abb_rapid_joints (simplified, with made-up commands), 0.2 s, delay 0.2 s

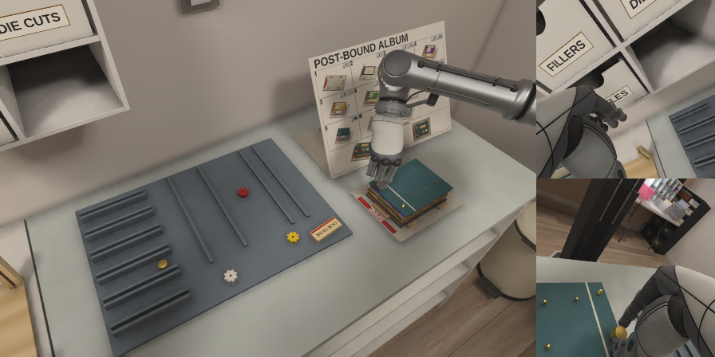R joints 29 57 -29 89 103 -100 -99, 507 -393 857, -4 5 -100, -58 81 7, 7, tips 16 34 134, 17 66 136, 7 47 73, -11 45 65. L joints 64 64 -48 117 59 -86 63, 673 250 1166, 0 0 -100, -100 0 0, 104, tips 9 10 133, 25 -112 135, 7 -113 135, -11 -113 131. Torso joints 787. Base. Camera 253 168 1473, 51 -44 -74, -65 -76 0
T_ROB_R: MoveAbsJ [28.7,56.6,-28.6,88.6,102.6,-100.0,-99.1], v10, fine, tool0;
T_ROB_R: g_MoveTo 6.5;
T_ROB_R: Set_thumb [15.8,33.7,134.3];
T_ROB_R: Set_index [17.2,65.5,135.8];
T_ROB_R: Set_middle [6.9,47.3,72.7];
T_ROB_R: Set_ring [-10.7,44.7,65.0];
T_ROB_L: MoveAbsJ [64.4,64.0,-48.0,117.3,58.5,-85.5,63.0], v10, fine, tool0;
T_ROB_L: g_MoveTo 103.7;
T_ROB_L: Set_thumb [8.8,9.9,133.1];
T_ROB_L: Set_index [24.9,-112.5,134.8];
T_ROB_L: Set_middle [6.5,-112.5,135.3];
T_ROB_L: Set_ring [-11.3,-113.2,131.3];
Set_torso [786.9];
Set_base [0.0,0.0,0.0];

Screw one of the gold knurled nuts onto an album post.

T_ROB_R: MoveAbsJ [28.6,56.5,-28.8,88.4,102.4,-99.9,-99.4], v10, fine, tool0;
T_ROB_R: g_MoveTo 0.0;
T_ROB_R: Set_thumb [18.8,38.8,133.3];
T_ROB_R: Set_index [17.5,61.5,134.0];
T_ROB_R: Set_middle [6.9,47.3,72.5];
T_ROB_R: Set_ring [-10.6,44.4,65.7];
